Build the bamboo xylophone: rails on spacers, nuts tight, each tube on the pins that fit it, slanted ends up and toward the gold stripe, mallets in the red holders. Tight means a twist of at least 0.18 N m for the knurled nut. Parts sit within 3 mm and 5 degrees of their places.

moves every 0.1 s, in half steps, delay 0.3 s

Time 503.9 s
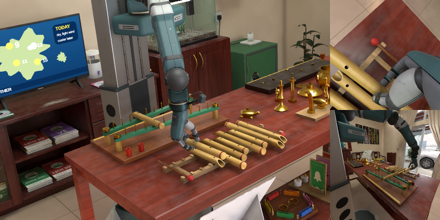C520 R510666610548580535436560452008t515530624i516561625m506545563e487549674

R500442506
R502444532500498500500
R504460564
R505478592502498500500
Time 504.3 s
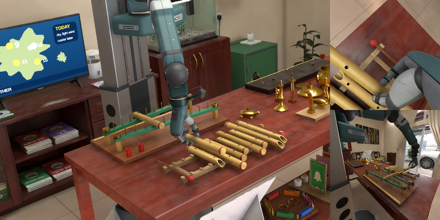C520 R510658611548580535436560452008t515530624i516561625m506545563e487541675

R504492604
R502498608502498500500t503518494
R498500608
R496500608502498500500
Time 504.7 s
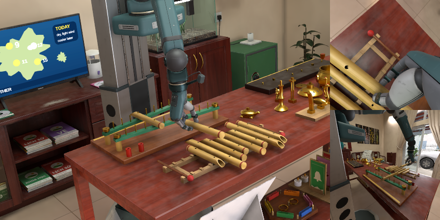C520 R510653627548580536437560451008t515530624i516561625m506545563e489524679

R494500608
R490500608502498500500
R488500607
R486500607
